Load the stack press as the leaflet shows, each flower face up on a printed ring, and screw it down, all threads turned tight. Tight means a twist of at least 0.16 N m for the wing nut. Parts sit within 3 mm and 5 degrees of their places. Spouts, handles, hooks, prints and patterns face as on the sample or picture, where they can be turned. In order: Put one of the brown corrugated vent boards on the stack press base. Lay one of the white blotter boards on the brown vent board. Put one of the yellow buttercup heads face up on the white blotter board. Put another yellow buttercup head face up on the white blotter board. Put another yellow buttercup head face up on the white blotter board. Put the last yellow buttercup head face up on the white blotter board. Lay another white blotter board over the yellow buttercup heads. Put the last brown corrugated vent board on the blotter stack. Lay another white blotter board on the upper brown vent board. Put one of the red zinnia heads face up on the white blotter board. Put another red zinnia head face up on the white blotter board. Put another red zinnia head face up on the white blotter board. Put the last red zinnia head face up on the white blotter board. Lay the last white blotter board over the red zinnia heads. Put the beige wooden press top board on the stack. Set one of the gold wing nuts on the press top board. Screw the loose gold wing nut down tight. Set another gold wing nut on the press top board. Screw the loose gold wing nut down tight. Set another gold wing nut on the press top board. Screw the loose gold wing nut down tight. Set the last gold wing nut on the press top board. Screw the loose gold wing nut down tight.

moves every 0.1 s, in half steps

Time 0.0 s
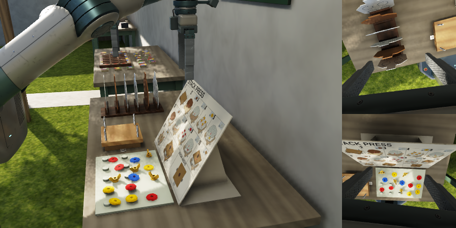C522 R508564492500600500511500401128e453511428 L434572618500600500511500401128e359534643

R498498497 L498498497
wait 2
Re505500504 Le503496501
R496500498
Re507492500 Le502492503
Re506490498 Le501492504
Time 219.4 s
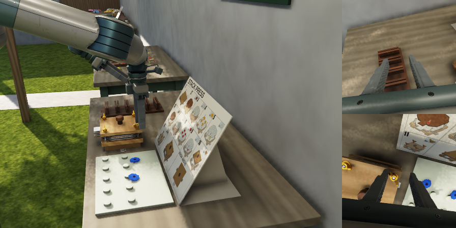C522 R467626535500600500532500405052e459531454 L444605623576564509511501401050e341524673

R548498468502482499500
R524498453501482497500e505486468
R497498445501480497500
R473498448499480498500
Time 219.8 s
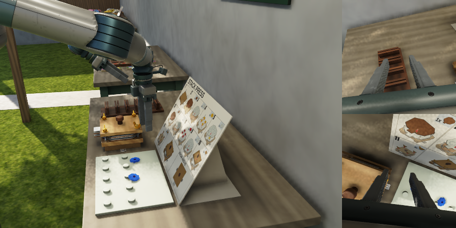C522 R471626528500600501543500410052e459529449 L444605623576564509511501401050e341524673

R451500458498480501500
R441498479498482501500
R441500501500482500500
R456498524500480500500
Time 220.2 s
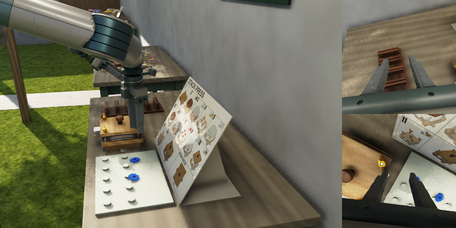C522 R463626524500600500552500414052e459529444 L444605622576564509511501401050e341524673

R475500545500480500500
R501498555500480500500
R524498558501480502500e502494564
R547498548501480502500
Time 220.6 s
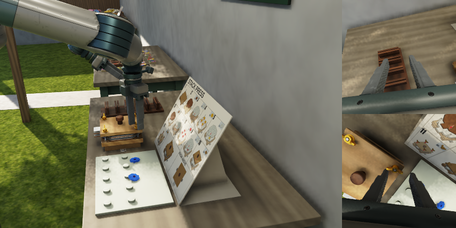C522 R463626534500600500563500422052e459529453 L444605623576564509511501401050e341524673

R563498533500482500500
R562498509502482499500
R554498483502482499500
R534498461502480499500
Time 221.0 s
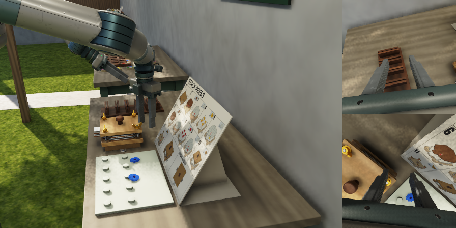C522 R472626537499600500570500429053e459528457 L444605623576564509511501401050e341524673

R512498446501482497500
R487498441499482498500
R464498447500482500500
R450500461500480500500e502494470
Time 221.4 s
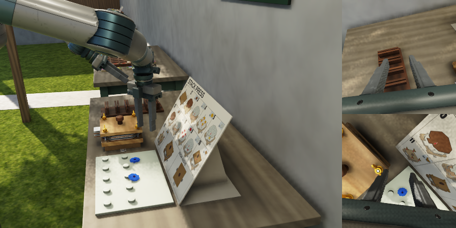C522 R472626528500600500578500437052e460527449 L444605622576564509511501401050e341524673

R444500484500480500500
R451498513500484500500
R465498538
R473500547
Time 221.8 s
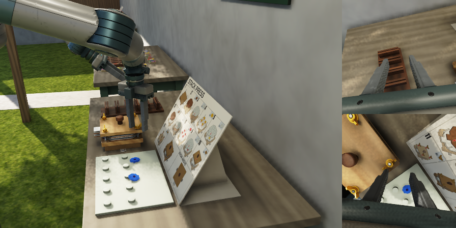C522 R464626529501600500584500445052e460527449 L444605622576564509511501401050e341524673

R472502540
R479504531
R493506526
R504506521
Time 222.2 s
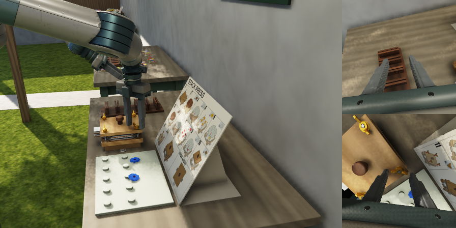C522 R461627535500600500584500445052e459528455 L444605623576564509511501401050e341524673

R506504513
hold
hold
hold
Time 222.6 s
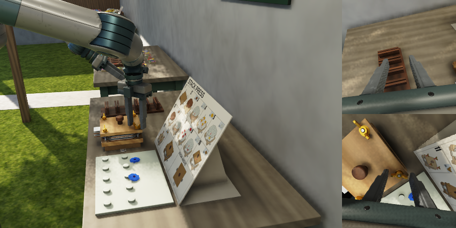C522 R462628537500600500584500445052e459529457 L444605622576564509511501401050e341524673

R499498498500498500493
hold
R499498498500500500493
hold
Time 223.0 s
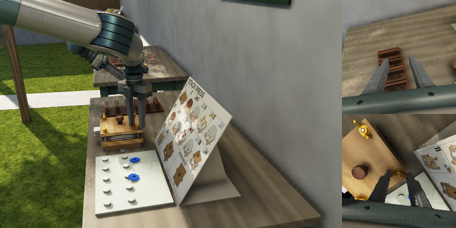C522 R462628537500600500584500446040e459529457 L444605622576564509511501401050e341524673

R499498498500500500493
hold
R499498498500504500500
R499498498502530499500
R499498498502560499500e497510499
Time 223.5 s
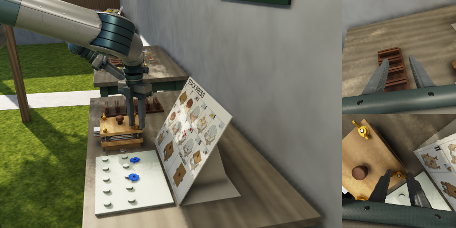C522 R462628537500600500583500444039e459529457 L444605622576564509511501401050e341524673

R499498498500582500500
R499498498500590500500
R499498498500590500500
R499498498500592500500
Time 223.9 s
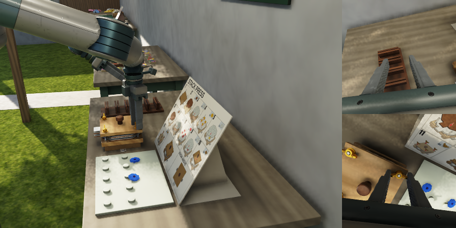C522 R462628537500600500549500413039e458532456 L444605622576564509511501401050e341524673

R499498498500592500500e493518497
R498498497500588500500
R498498497502562499500
R498498497500534500504
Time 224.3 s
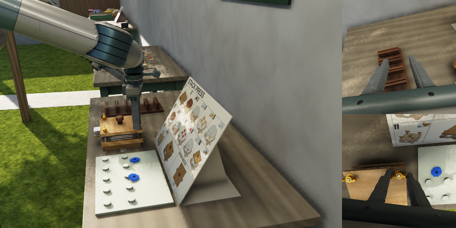C522 R462628537500600500494500400039e457535455 L444605623576564509511501401050e341524673

hold
R498498497500502500504
hold
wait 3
R498498497500500500514
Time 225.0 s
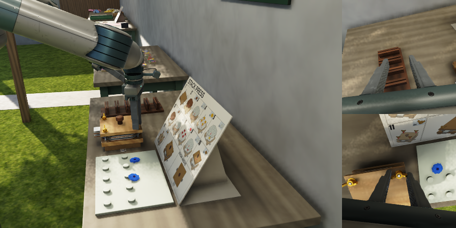C522 R462628537500600500489500401038e457536455 L444605623576564509511501401050e341524673

hold
hold
hold
R499492498
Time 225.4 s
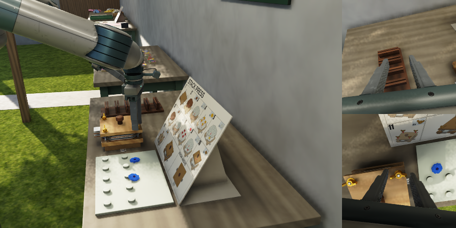C522 R462628536500600500489500401052e457536455 L444605622576564509511501401050e341524673

R499480498
R493462490500498500500
R483442475500494500500
R471434452500490500500
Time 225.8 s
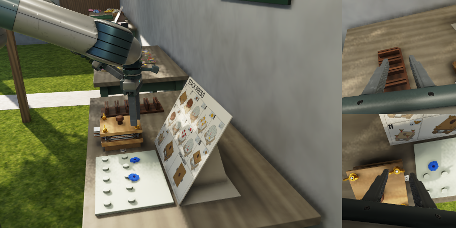C522 R461621534500600500491500400052e458533453 L444605623576564509511501401050e341524673

R458434430500486500500
R446442416500482500500e507462421
R439448408500480500500e503462418
R436452408500478500540 L499498498500500500540
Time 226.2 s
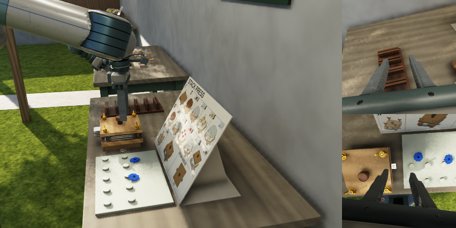C522 R452611521501600501502500400052e459527439 L444605622576564509511501401050e341524673

R435454406498478501540 L499498498500500500540
R435454406498478501540 L499498498500500500540
R436456408498478501540 L499498498500500500540
R444460420499480503534 L498498497500500500538
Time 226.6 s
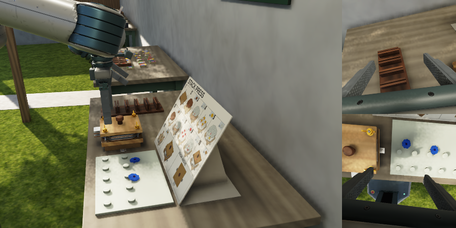C522 R441603505501600501515500401128e458522424 L444605623576564509511500401128e341524673

R456470438499484503500
R471480460
R484490479498496501500
hold
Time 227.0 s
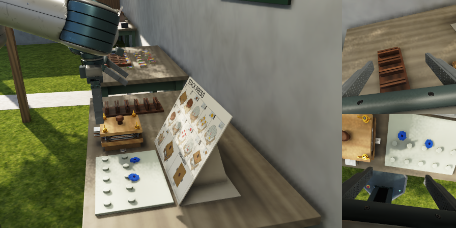C522 R436600499500600500521500402128e456519417 L444605622576564509511500401128e341524673

hold
hold
hold
hold
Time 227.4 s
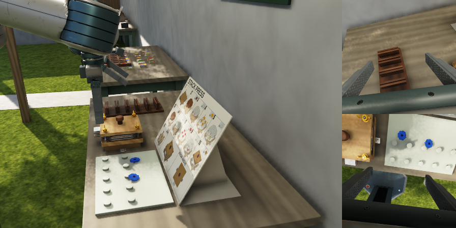C522 R436600499500600500521500402128e456519417 L444605622576564509511500401128e341524673

hold
hold
hold
hold
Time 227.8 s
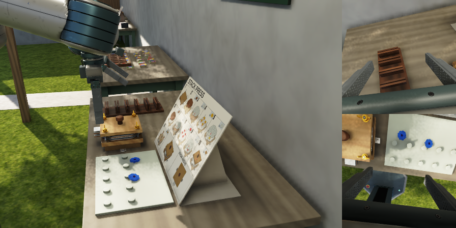C522 R436600499500600500521500402128e456519417 L444605622576564509511500401128e341524673

done
